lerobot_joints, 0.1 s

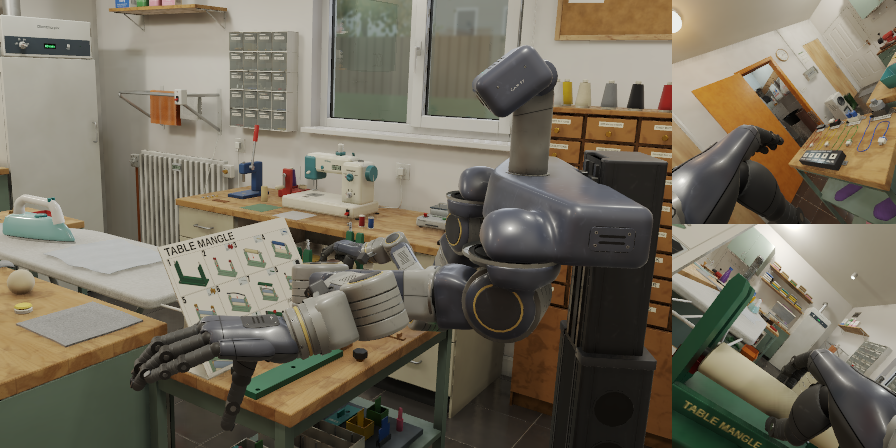R joints 66 42 9 59 51 -52 -61, 427 -753 83, 49 -29 -82, 71 -40 58, 46, tips 15 15 125, 24 75 125, 6 75 125, -10 43 56, -22 42 51. L joints -21 82 77 127 -18 -90 -74, 461 419 282, 55 21 -81, -76 -28 -59, 96, tips 15 12 123, 21 -106 124, 4 -106 125, -13 -107 122, -28 -104 102. Torso joints 553. Base. Camera 228 1094 644, 10 -97 -22, -99 -11 3
{"right_j1.pos": 66.2, "right_j2.pos": 41.6, "right_j3.pos": 9.1, "right_j4.pos": 59.0, "right_j5.pos": 51.5, "right_j6.pos": -51.7, "right_j7.pos": -61.4, "right_grip.pos": 48, "right_thumb_x.pos": 15.0, "right_thumb_y.pos": 14.6, "right_thumb_z.pos": 124.8, "right_index_x.pos": 23.9, "right_index_y.pos": 75.2, "right_index_z.pos": 125.3, "right_middle_x.pos": 6.1, "right_middle_y.pos": 75.4, "right_middle_z.pos": 125.4, "right_ring_x.pos": -10.4, "right_ring_y.pos": 43.3, "right_ring_z.pos": 55.6, "right_little_x.pos": -21.8, "right_little_y.pos": 41.8, "right_little_z.pos": 50.8, "left_j1.pos": -20.8, "left_j2.pos": 81.6, "left_j3.pos": 77.2, "left_j4.pos": 127.2, "left_j5.pos": -18.5, "left_j6.pos": -90.0, "left_j7.pos": -74.2, "left_grip.pos": 100, "left_thumb_x.pos": 15.0, "left_thumb_y.pos": 12.0, "left_thumb_z.pos": 123.1, "left_index_x.pos": 21.1, "left_index_y.pos": -105.7, "left_index_z.pos": 124.2, "left_middle_x.pos": 4.0, "left_middle_y.pos": -106.2, "left_middle_z.pos": 125.3, "left_ring_x.pos": -12.5, "left_ring_y.pos": -106.9, "left_ring_z.pos": 121.5, "left_little_x.pos": -28.1, "left_little_y.pos": -104.4, "left_little_z.pos": 102.2, "t1.pos": 552.6, "forward.pos": 0.0, "left.pos": 0.0, "turn_left.pos": 0.0}

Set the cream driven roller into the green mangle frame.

{"right_j1.pos": 66.3, "right_j2.pos": 41.6, "right_j3.pos": 9.1, "right_j4.pos": 58.8, "right_j5.pos": 51.4, "right_j6.pos": -51.7, "right_j7.pos": -61.4, "right_grip.pos": 60, "right_thumb_x.pos": 15.1, "right_thumb_y.pos": 9.1, "right_thumb_z.pos": 124.8, "right_index_x.pos": 24.0, "right_index_y.pos": 82.0, "right_index_z.pos": 125.3, "right_middle_x.pos": 6.0, "right_middle_y.pos": 82.1, "right_middle_z.pos": 125.4, "right_ring_x.pos": -9.4, "right_ring_y.pos": 39.3, "right_ring_z.pos": 58.6, "right_little_x.pos": -20.8, "right_little_y.pos": 38.8, "right_little_z.pos": 53.8, "left_j1.pos": -20.9, "left_j2.pos": 81.6, "left_j3.pos": 77.2, "left_j4.pos": 127.2, "left_j5.pos": -18.5, "left_j6.pos": -89.9, "left_j7.pos": -74.1, "left_grip.pos": 100, "left_thumb_x.pos": 15.0, "left_thumb_y.pos": 12.0, "left_thumb_z.pos": 123.1, "left_index_x.pos": 21.1, "left_index_y.pos": -105.7, "left_index_z.pos": 124.2, "left_middle_x.pos": 4.0, "left_middle_y.pos": -106.2, "left_middle_z.pos": 125.3, "left_ring_x.pos": -12.6, "left_ring_y.pos": -106.9, "left_ring_z.pos": 121.5, "left_little_x.pos": -28.2, "left_little_y.pos": -104.4, "left_little_z.pos": 102.2, "t1.pos": 552.6, "forward.pos": 0.0, "left.pos": 0.0, "turn_left.pos": 0.0}
